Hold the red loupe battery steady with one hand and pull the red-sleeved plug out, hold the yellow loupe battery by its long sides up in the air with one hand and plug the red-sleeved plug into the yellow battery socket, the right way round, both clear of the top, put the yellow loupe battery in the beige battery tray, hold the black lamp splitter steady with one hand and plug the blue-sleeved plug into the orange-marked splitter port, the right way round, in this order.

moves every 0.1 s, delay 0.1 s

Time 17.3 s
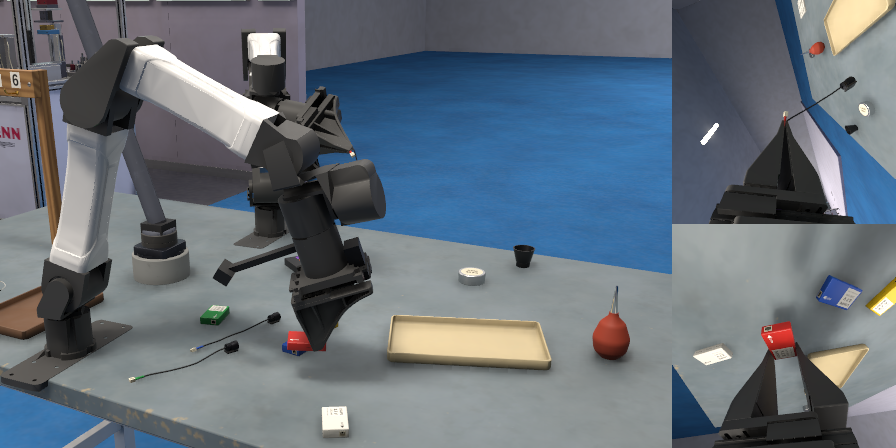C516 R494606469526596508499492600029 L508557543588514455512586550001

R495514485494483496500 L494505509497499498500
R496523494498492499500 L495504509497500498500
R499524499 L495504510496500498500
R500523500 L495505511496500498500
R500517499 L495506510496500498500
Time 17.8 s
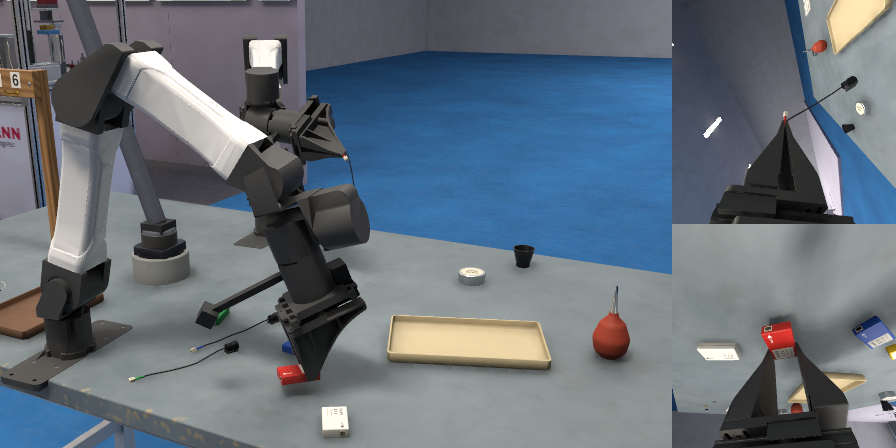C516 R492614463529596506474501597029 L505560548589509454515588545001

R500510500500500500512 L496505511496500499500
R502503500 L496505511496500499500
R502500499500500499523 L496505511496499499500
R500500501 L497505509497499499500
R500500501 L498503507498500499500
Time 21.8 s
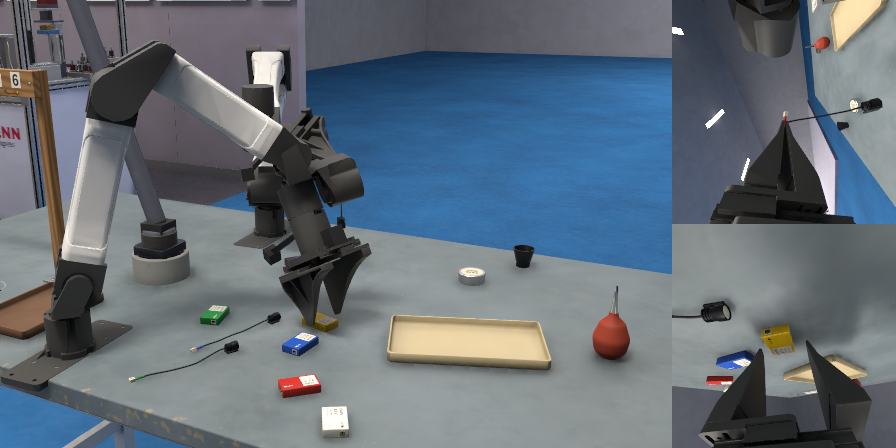C516 R496615508532588466569503572055 L503564554589503454517591538001

hold
R499503499500500501488
hold
hold
hold
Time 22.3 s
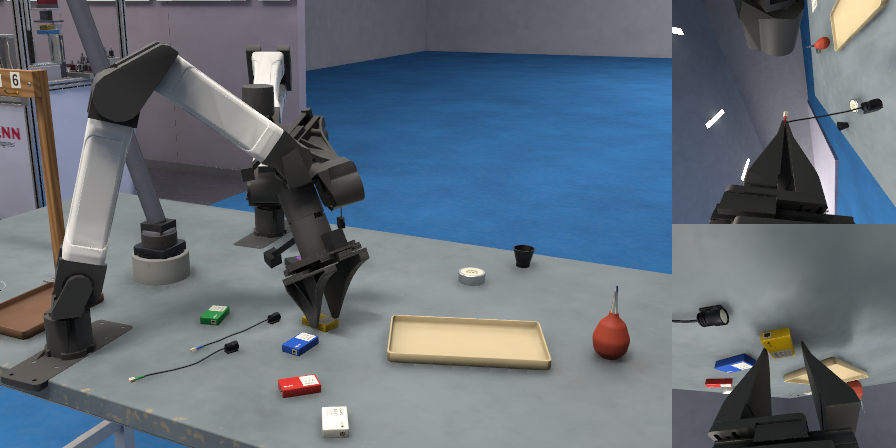C516 R496616508532588466569503572043 L503564554589503454517591538001

R499502499500500500483
hold
R499503498500500501493
hold
R499502499500500501490
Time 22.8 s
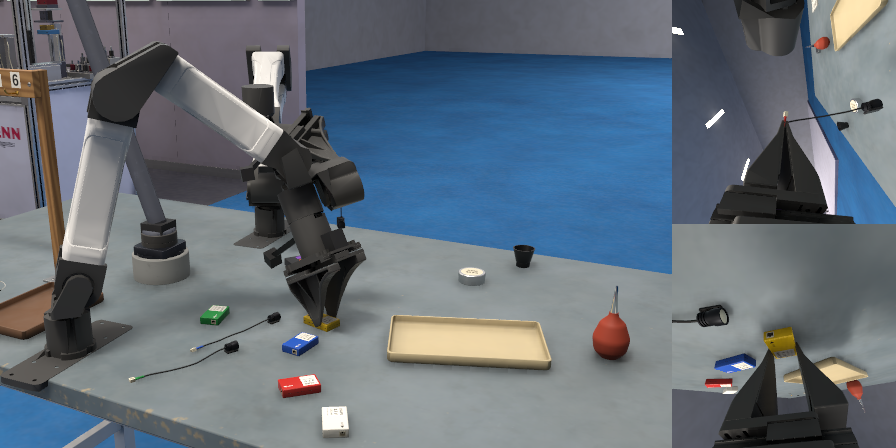C516 R496616508533588466569502572029 L503564554589503454517591538001

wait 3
R499493499500500500500
R500483500
R505471501503503498500
R512461504506506496500
R521456508512511493500
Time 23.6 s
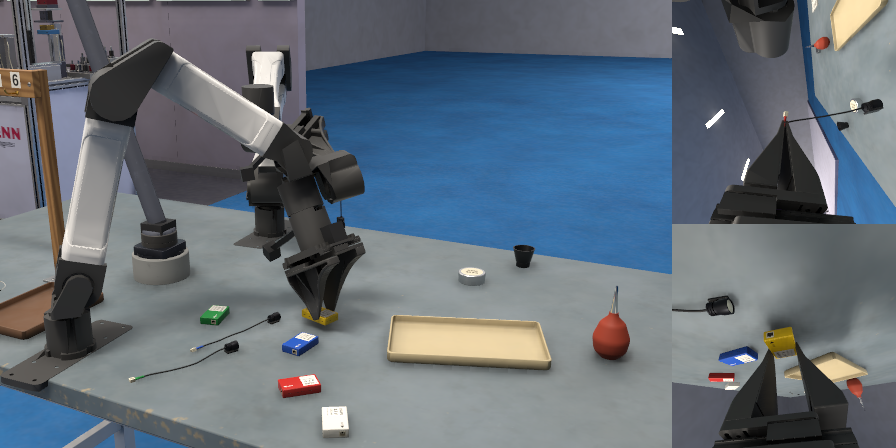C516 R496611508532589466570502571029 L503564554589503454517591538001

R528455508516516491500
R530452506519519490500
R529450504519519491500 L500499498
R526449503519519492500 L502497484
R522450501519518492500 L505496467
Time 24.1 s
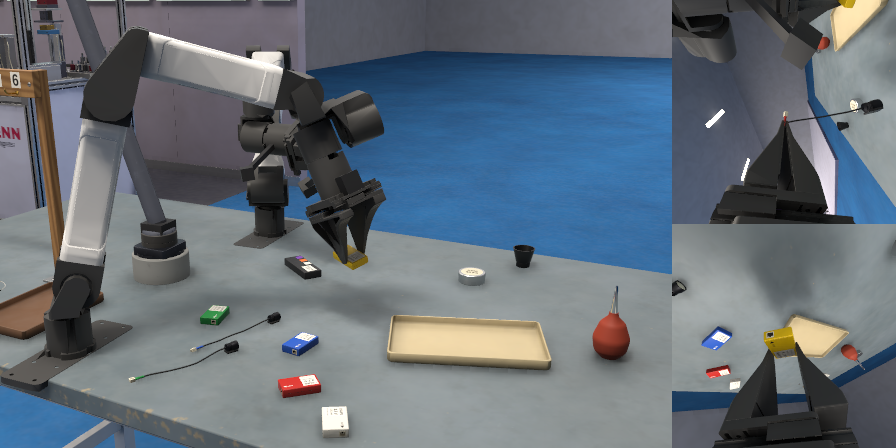C516 R509589512537591481584476548029 L503564554589503454517591538001

R515459499515515494500 L508497457
R510470498511511496500 L509500457
R505483499507506498500 L510504459
L510507463
R501498500 L510507471
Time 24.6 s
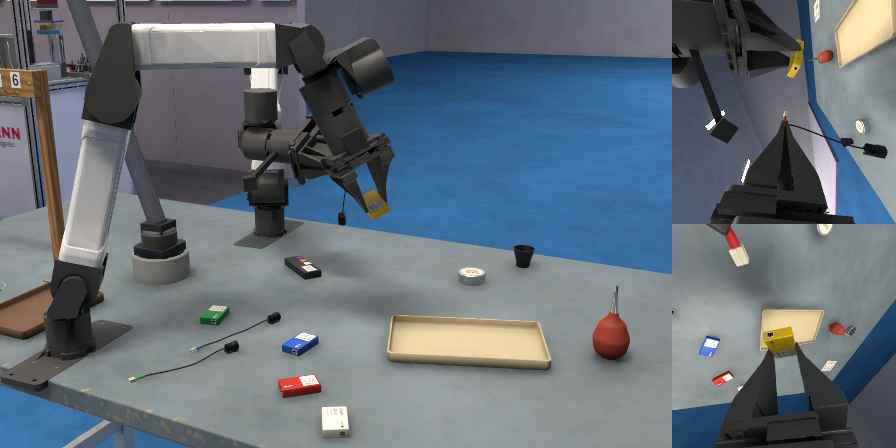C516 R516572512542591493589461521029 L507564536589503454517591538001

L508505480
L505502489
hold
hold
L500498498
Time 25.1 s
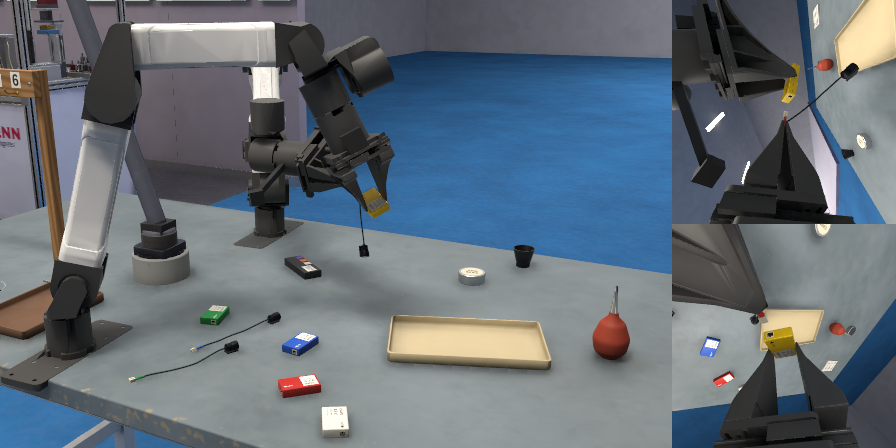C516 R515572512541591493589461521029 L510567528589503454517591538001

hold
hold
hold
hold
hold
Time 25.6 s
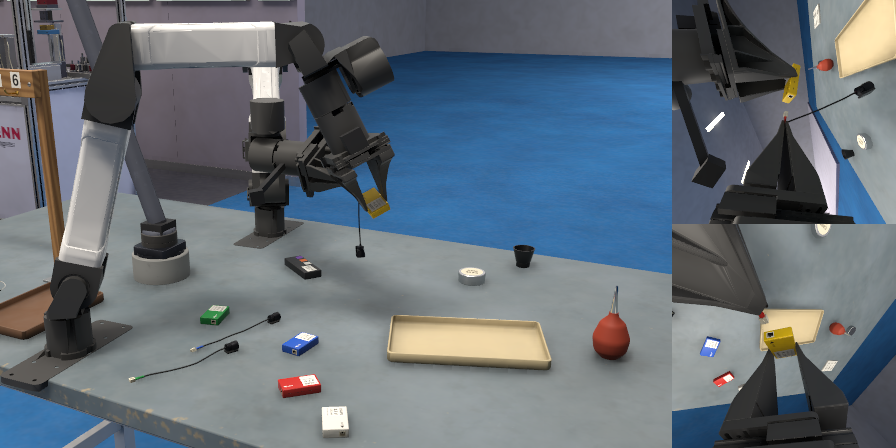C516 R515572512541591493589461521029 L510567528589503454517591538001

hold
hold
hold
hold
hold
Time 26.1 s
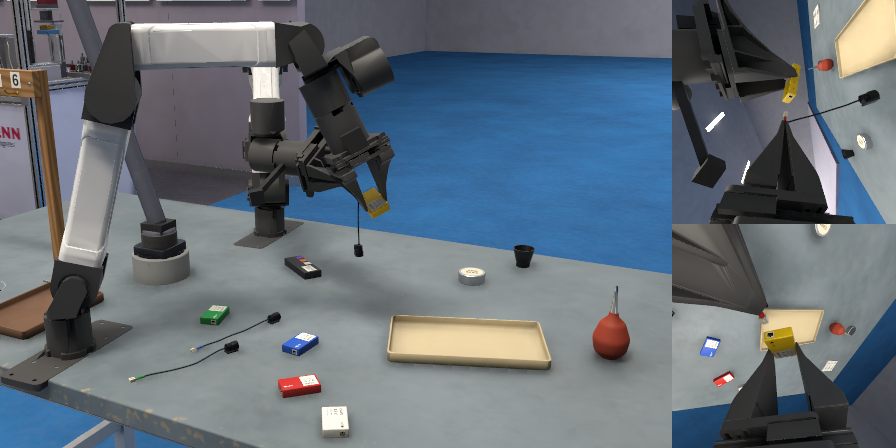C516 R515572512541591493589461521029 L510567528589503454517591538001

hold
hold
hold
hold
hold
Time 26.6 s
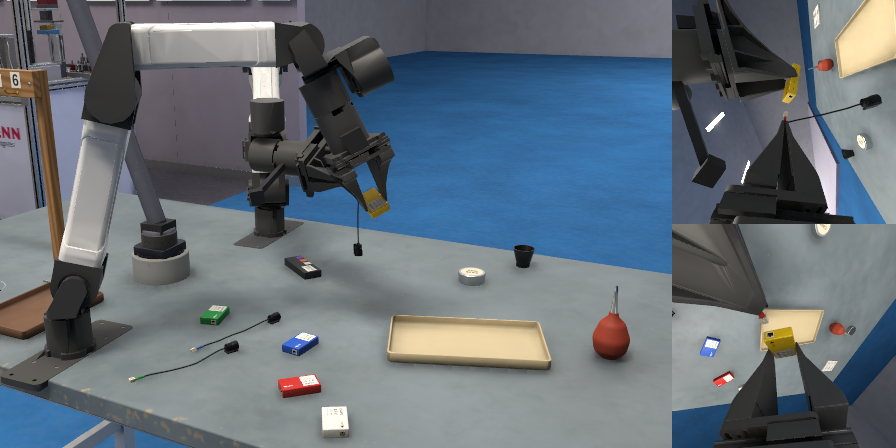C516 R515572512541591493589461521029 L510567528589503454517591538001

hold
hold
hold
hold
hold
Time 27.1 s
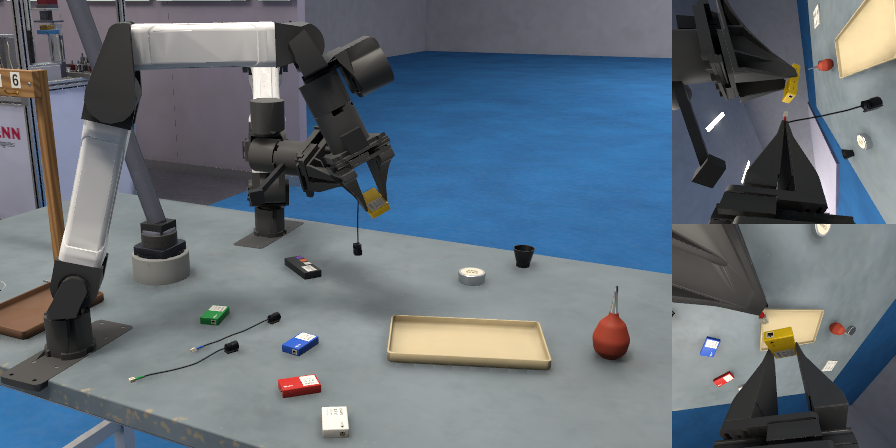C516 R515572512541591493589461521029 L510567528589503454517591538001

R501498505501500499500 L502500499501500500500
R501498510 L504502501503499499500
R500498512 L504504501504498499500
R500498512501499499500 L502503501
R500499508 L502502501502499500500
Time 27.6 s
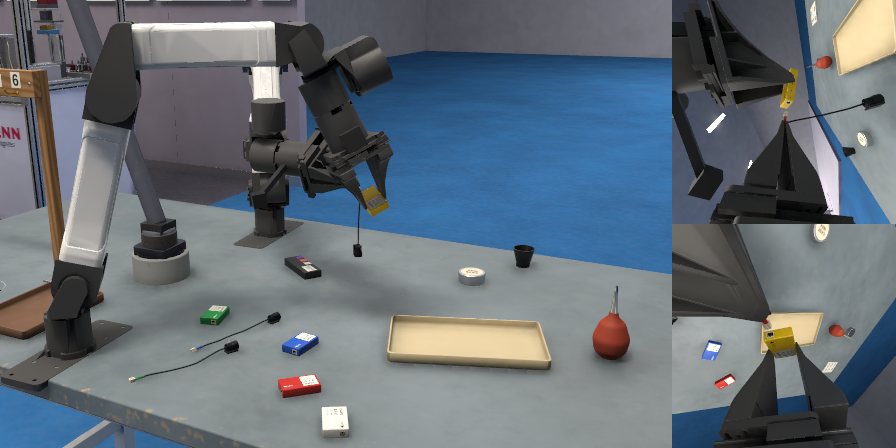C516 R515571515542591494589460521029 L511567528589504455517590541001

R501499504
hold
hold
hold
hold
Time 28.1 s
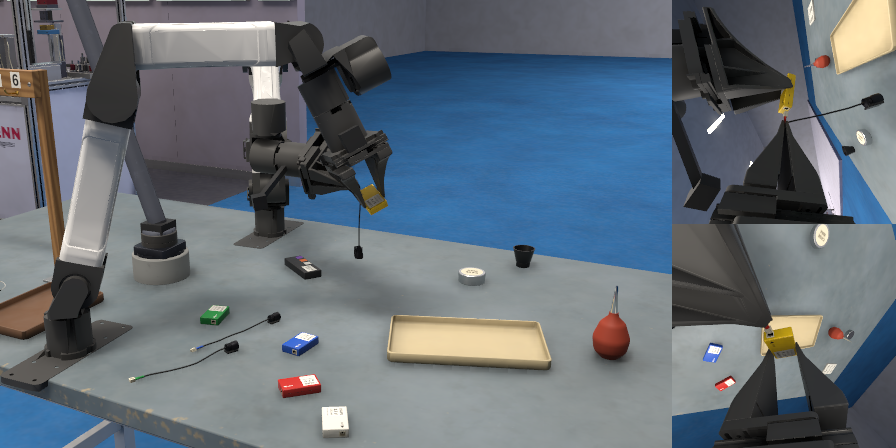C516 R515571516542591495589460522029 L511568528589504456517589542001

hold
R501499501501500500500
R500499503 L502500501
R500499507
R501499504501500499500
R500499503
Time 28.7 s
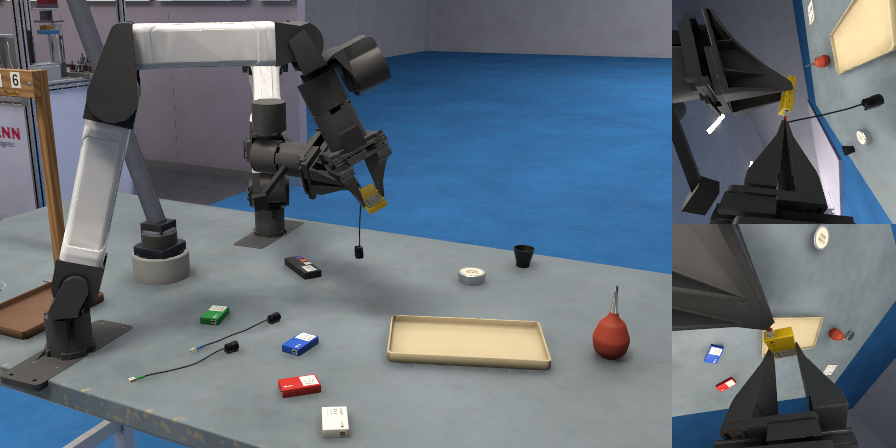C516 R515571517542591496589460521029 L511568528590504456517589542001

hold
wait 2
R497495508503498500500 L500501499501501500500
R495492513505497500500 L499503497501502500500
R492490521508495500500 L498506496502503500500
R490488529511493500500 L497509494503504501500
